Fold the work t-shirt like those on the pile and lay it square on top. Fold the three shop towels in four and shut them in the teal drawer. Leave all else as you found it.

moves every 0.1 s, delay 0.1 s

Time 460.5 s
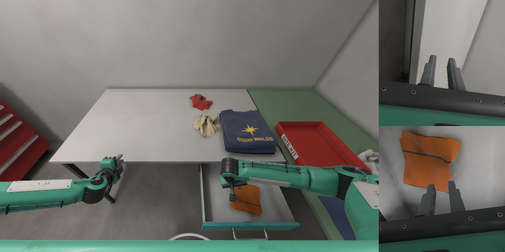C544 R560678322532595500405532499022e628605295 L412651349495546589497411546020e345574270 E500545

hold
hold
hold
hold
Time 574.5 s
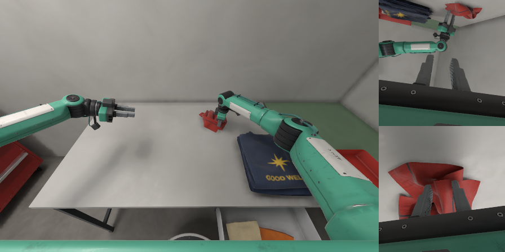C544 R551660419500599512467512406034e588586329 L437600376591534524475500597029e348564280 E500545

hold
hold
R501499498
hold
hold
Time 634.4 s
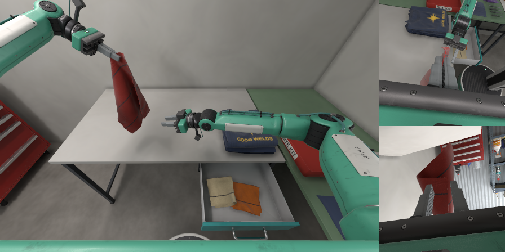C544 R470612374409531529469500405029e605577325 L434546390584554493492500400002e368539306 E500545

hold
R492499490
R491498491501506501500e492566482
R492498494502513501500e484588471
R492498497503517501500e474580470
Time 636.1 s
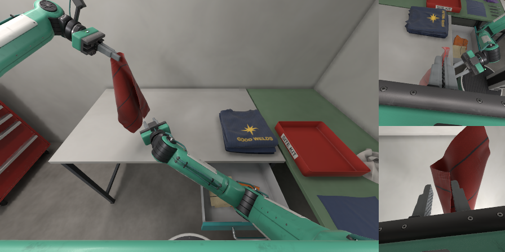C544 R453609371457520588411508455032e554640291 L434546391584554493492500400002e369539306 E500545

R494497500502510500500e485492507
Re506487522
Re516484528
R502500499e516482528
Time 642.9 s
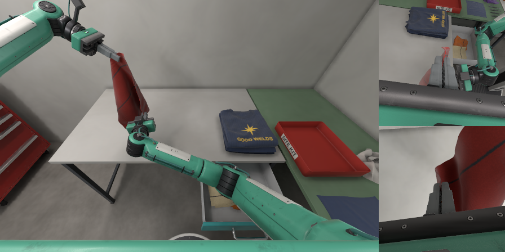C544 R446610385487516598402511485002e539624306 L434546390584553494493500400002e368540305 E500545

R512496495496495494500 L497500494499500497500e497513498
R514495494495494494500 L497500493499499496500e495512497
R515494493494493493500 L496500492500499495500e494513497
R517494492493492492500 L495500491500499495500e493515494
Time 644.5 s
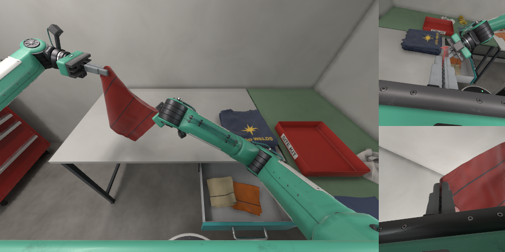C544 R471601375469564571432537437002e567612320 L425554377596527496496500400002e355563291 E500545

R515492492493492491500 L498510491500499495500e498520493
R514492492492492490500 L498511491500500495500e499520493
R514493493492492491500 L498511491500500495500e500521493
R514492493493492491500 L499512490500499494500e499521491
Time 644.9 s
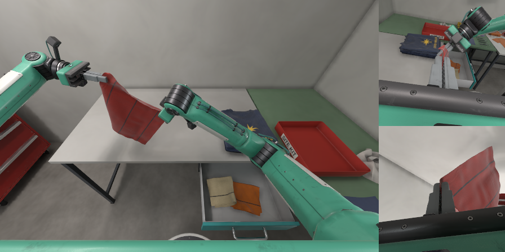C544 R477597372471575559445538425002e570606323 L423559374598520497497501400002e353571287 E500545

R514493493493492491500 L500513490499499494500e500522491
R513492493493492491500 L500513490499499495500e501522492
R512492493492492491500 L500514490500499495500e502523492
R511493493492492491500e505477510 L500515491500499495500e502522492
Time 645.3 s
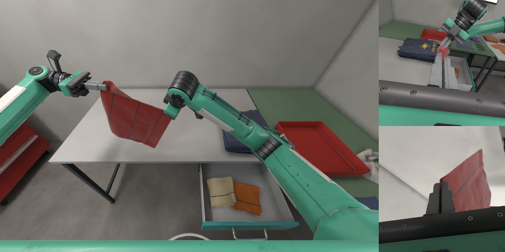C544 R482595370475584548460536416002e572600326 L423565370599511498498500400002e353580282 E500545

R511493492493492491500e509470511 L501515490500500495500e503522492
R512492492493492491500e510468510 L502515490500500495500e504523492
R511492492492492491500e508468509 L503516490500499495500e505524491
R511493493492492491500e506468508 L503516490500499495500e506525491
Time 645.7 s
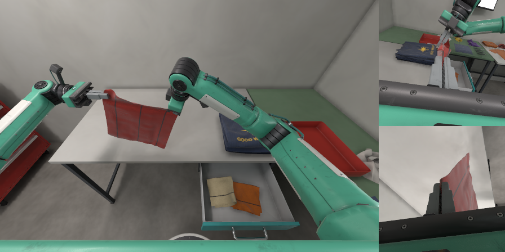C544 R487592367482592535475530408002e575588331 L423572367600504499499500400002e353589278 E500545

R510493493493492491500e505469507 L502516490500500495500e508525492
R509493493493492491500e504469506 L503516491500500495500e510526494
R508493494493493492500e503470505 L503514492500499495500e510525493
R507494494494494493500e502473504 L503513492500499496500e511524494
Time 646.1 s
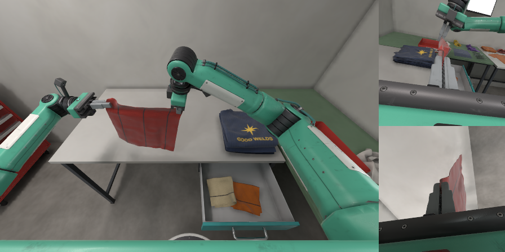C544 R490589364491597523489522403002e578575334 L424580363600496500500500400002e356600273 E500545

R506494494495495494500e501477503 L503511493500500497500e511521495
R506495495496496495500e499482502 L503509494500500497500e509517497
R505496496497496496500e499486501 L502507495e508514497
R504497497497497496500e499488501 L502506496500500498500e508512498
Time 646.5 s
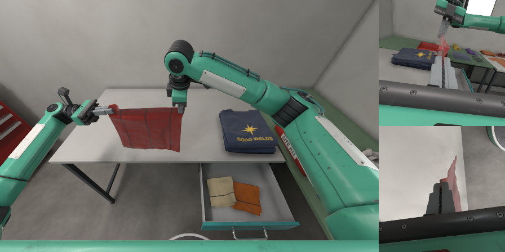C544 R492587363497599516498516401002e579564335 L425585361600491501501500400002e360608270 E500545

Re498492501 Le505507500
hold
L500499499
hold
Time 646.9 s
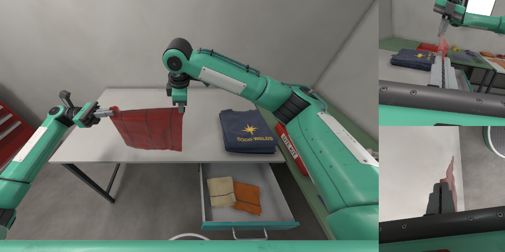C544 R492587362500599514500514401002e579561335 L425586360599489500500500400002e362612269 E500545

hold
hold
hold
hold
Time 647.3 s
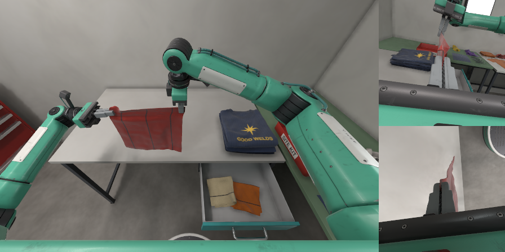C544 R492587362500599514500514401002e579561335 L425586360599489500500500400002e361612269 E500545

hold
hold
hold
hold
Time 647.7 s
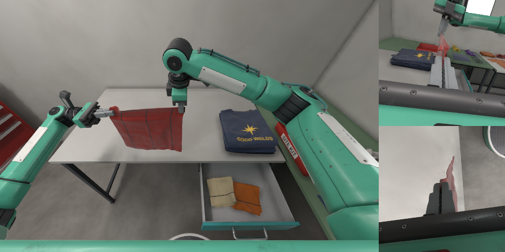C544 R492587362500599514500514401002e579561335 L425586360599489500500500400002e361612269 E500545

hold
hold
hold
hold
hold
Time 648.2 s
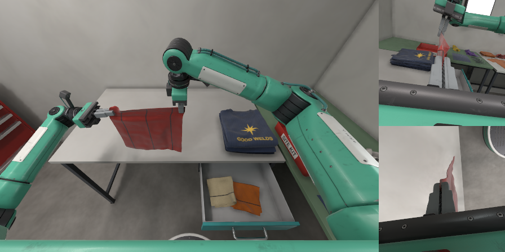C544 R492587362500599514500514401002e579561335 L425586360599489500500500400002e361612269 E500545

hold
R502500499 L500500499500499501500
R502505501501500500500e500500500 L501506501502499501500
R502511503502499500500e502496500 L501513504505498500500
R502517507502499500500e506497499 L501522508508497500500
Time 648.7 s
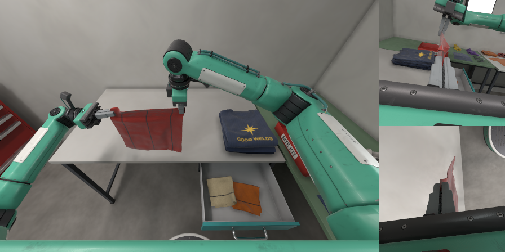C544 R493588363500599515500515401002e579561336 L425588361599490501501502400002e362612269 E500545

R502521511503500500500e504503499 L501528512510497501500
R501522515503500500500e499506500 L501528515508497502500
R501522517 L501526517506498502500
R501521519502500500500 L500523520504498503500
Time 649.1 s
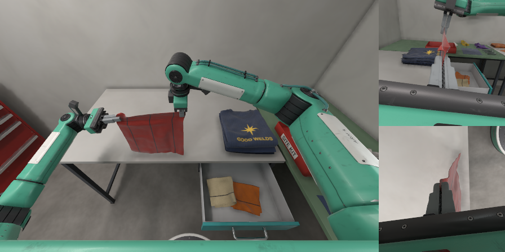C544 R493597368500598518501518402002e581561335 L426600367599490504505514401002e367617271 E500545

R501519521503500500500 L500520521504498503500
R501519521 L500520520503497503500
R501519521502500500500 L500519520503497502500
R501520520503500500500 L500520520502497503500
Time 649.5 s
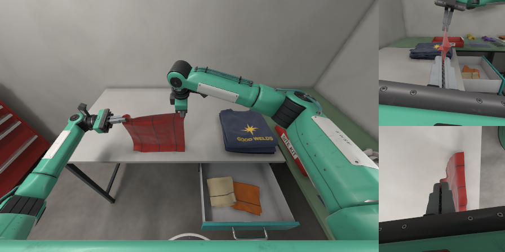C544 R492606377500598520501520402002e579564335 L426609376600493506507519402002e372619278 E500545

R501520520 L501520520502498503500
R501520520502500500500 L500519520502498503500
R501520520502500500500 L500520520501497503500
R501521520e490514499 L500520519501497503500
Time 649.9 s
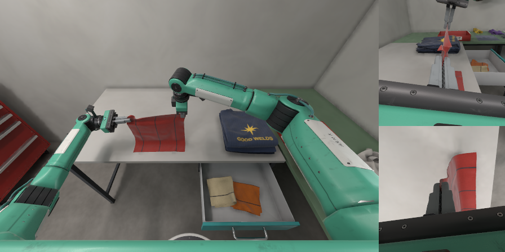C544 R492614386500598522501522402002e577568335 L425618385600495509509522403002e378619285 E500545

R501521519503500500500e490514499 L500520518502497503500
R501522519504500500500e490513499 L500520518502497504500
R501521519504500500500 L500521518503498506500
R501521518504500500500 L501520518503498506500
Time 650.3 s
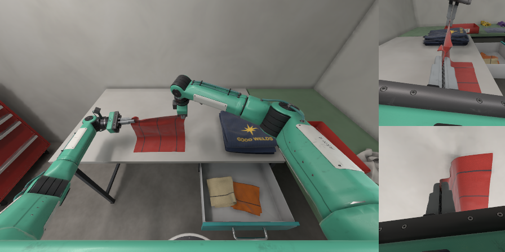C544 R492624395500597526501526403002e574574334 L425628393599499512512525404002e383618293 E500545

R502520517505500500500 L500519516503498506500
R502516513504500500500 L500515512502498505500
R501511509 L500510508502498504500
R501506504502500500500 L500504504
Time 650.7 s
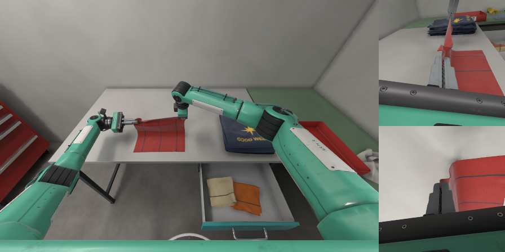C544 R492632401500595530501530405002e571578334 L425635400599506515512529405002e389615300 E500545

hold
hold
hold
hold
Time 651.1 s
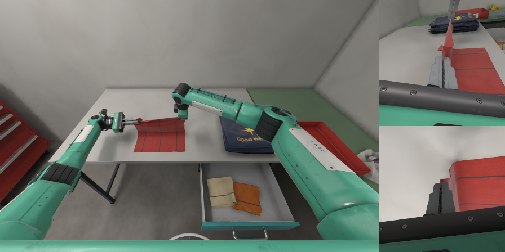C544 R492633402499595531501531405002e570579334 L425636401599507515512530406002e390614302 E500545

hold
R501499498502500499500 L500499497501501501500
R501500497503500499500 L500500496503501503500
R501501496505500499500 L499500495504502504500
R501502495506500500500 L498500494505502505500
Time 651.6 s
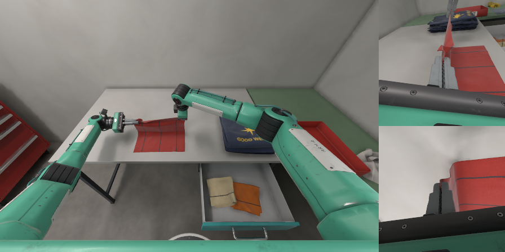C544 R492634402500594533501533406002e571579334 L425637400599509514510533406002e390614302 E500545

R501502494508500500500 L499501494507503507500
R501502493509500500500 L499502492508504508500
R501503492509500499500 L499502491508504508500
R500504492508500499500 L498503491508504507500
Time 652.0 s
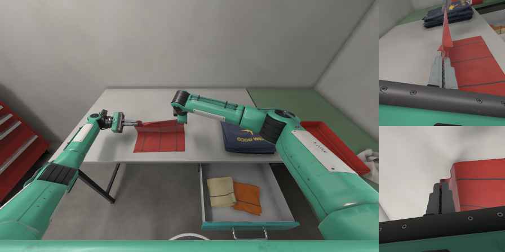C544 R492635400500590544501544410002e574580333 L425638398598517510502543410002e388613301 E500545

R500504491508500500500 L498502491507505507500
R501504490509500500500 L499503490507505507500
R502504490509500500500 L500503490508505507500
R501504489508500500500 L500503490509505507500
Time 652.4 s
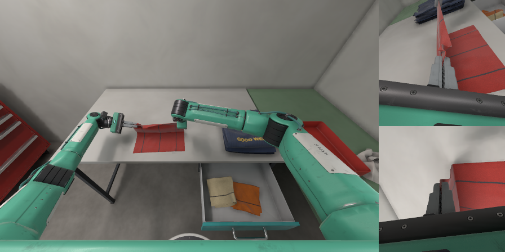C544 R491637396500584554502554416002e577582332 L425640395597525506491552415002e386613300 E500545

R501506488508500500500e504505498 L499502490509505508500
R501506487509501500500 L499503489509506508500
R501506487509501500500 L499504489509507508500
R501508487509500500500 L499506488509507508500
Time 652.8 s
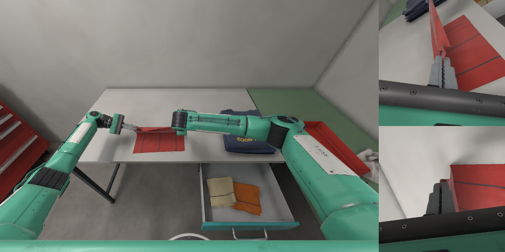C544 R491639392500577564501564423002e580584331 L425642391594535502479561424002e383613298 E500545

R500509487509500500500 L499506488510508508500
R500509486508500500500 L499507487511509508500
R500511486508500500500 L499508487512510509500
R500512486509500501500 L499510486512511509500e493496497
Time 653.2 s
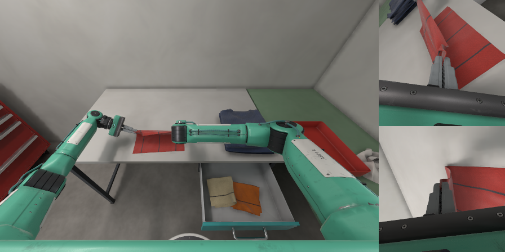C544 R491644387500569572502572431002e581589330 L424646387589546497463568437002e381613295 E500545

R500513485509501501500 L499510487512511509500
R500513486509501500500 L499510487512510509500
R500514486508500500500 L500511487511510509500
R500514487508500500500 L500511488510511508500
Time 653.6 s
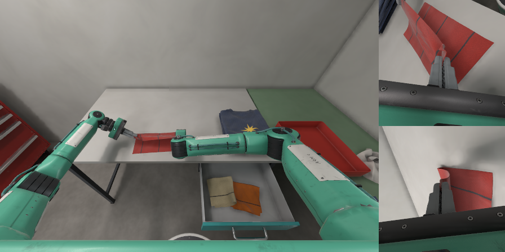C544 R491649381500560580501580440002e581595327 L424651382581558492445572456002e377612293 E500545

R501514488507500500500e496510496 L500510490509511507500
R501513490506500500500 L500510491508510506500
R501510492505500500500 L500508492506507505500
R501508494 L500505494505505503500
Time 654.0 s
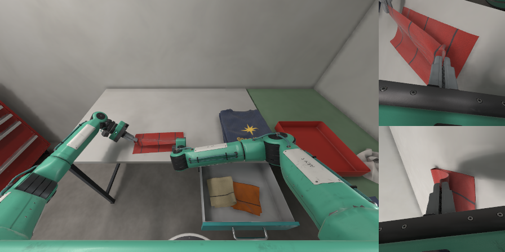C544 R490656377500552585501585448002e580599325 L423656378574566488434570474002e376612291 E500545

R501503497502500500500 L500501497503503502500
hold
hold
R501499499 L501499499
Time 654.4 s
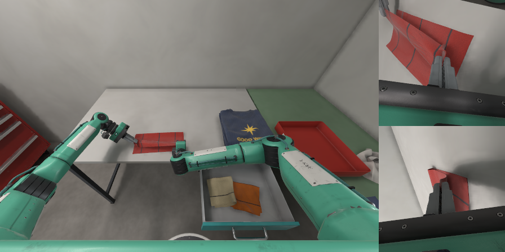C544 R490657376500550587501587450002e579601324 L423657377572568488431569479002e376612291 E500545

R501499498 L501499498
R501501497 L501500495501501501500
R501503495501498501500 L501501492503501501500
R501505494501497501500 L501503490504502501500
R501506494 L501504490503502502500
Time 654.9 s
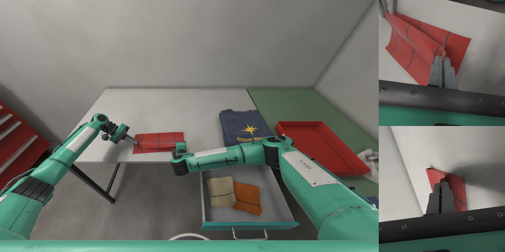C544 R490659375498549587502587451002e580602324 L424658375572569489430569482002e375613289 E500545

R500507494501498500500 L501504491503502502500
R500506496 L500504493
R501503497 L500503496501501500500
hold
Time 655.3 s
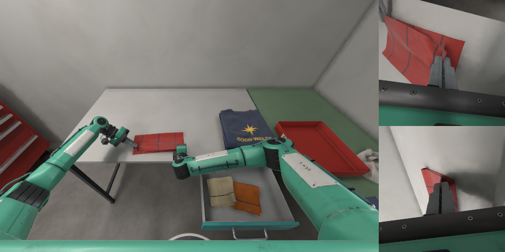C544 R490662373496549587503587451002e580604323 L424661372570571490429569485002e373614286 E500545

hold
L501498499501500501500
hold
hold
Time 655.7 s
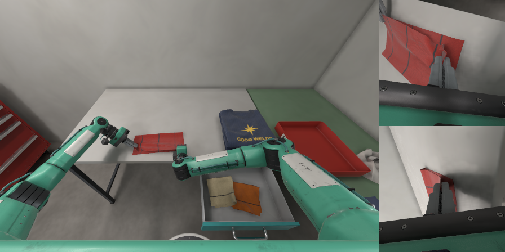C544 R490662373496549587503587451002e580604323 L424661372570571490428568486002e373614285 E500545

hold
R501497501500499500512 L503497499500500500512
R501494502 L504495499
R501495498 L500495497
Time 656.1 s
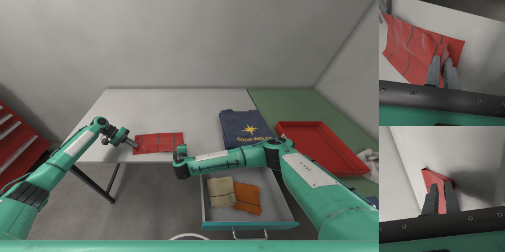C544 R490661373495549587503587451014e581604323 L424660372570571490429569486014e373614285 E500545

R501497492 L495497495
R501498487 L490498492
R502498483e500502499 L486498489
R503498478e501502499 L481496485
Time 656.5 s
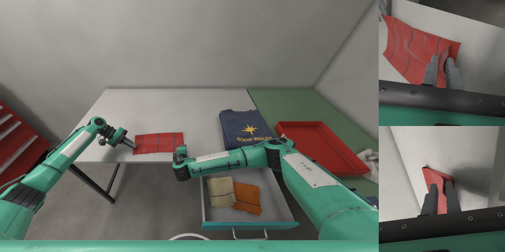C544 R490660370495549587503587451014e581604323 L421659370570571490428569486014e371613284 E500545

R502495475500500501506e502503498 L476493482500500500506
R502487472e502502498 L472483480
R503481473e502498500 L472475480
R502485482e501498500 L483481487
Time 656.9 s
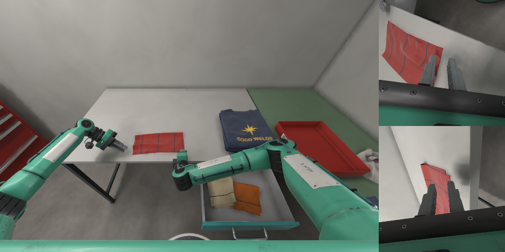C544 R491657359494549587502587451020e583604322 L410655363570571490429569486020e364610276 E500545

L495493495
hold
hold
L501498499
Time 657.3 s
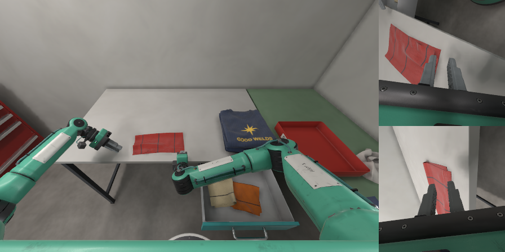C544 R491655356494549587502587451020e583604322 L407652361570571490429569486020e360607273 E500545

hold
hold
R501499499
hold
R501498499500501500500
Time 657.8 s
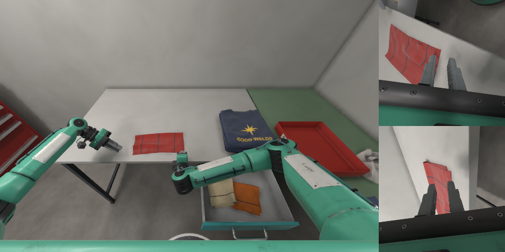C544 R491654356494549587502587451020e583604322 L407652361570571490429569486020e360607273 E500545

R499495499499503501500 L500497498499499500500
R497490500497505503504 L500495497
R495486500496507505500 L499493495499498500500
R494482501495510507504 L498492494498498500500
